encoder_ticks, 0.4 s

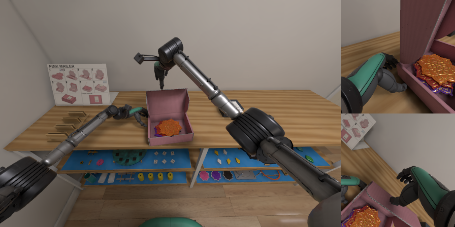R joints 73 2 -46 71 26 -77 29, 654 55 282, 18 5 -98, 94 29 18, 60, tips 15 9 124, 21 85 126, 4 84 125, -13 85 122, -27 87 109. L joints 47 34 -44 66 88 -43 -4, 620 145 43, -7 -57 -82, -96 25 -9, 63, tips 15 -8 125, 21 -86 126, 4 -86 125, -12 -86 121, -27 -89 109. Torso joints 285. Base. Head 0 37. Camera 123 0 547, 74 0 -67, 0 -100 0
2878,2072,1524,2852,2348,1175,2377,60,15,9,124,21,85,126,4,84,125,-13,85,122,-27,87,109,2577,2438,1545,2800,3044,1557,1998,63,15,-8,125,21,-86,126,4,-86,125,-12,-86,121,-27,-89,109,285,0,0,2048,2049,2471

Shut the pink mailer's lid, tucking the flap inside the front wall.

2797,2117,1513,3016,2353,1058,2426,60,15,10,124,21,85,126,4,84,125,-13,85,122,-27,87,110,2578,2437,1545,2800,3044,1556,1998,62,15,-8,125,21,-87,125,4,-86,125,-12,-86,121,-27,-89,109,285,0,0,2048,2049,2471
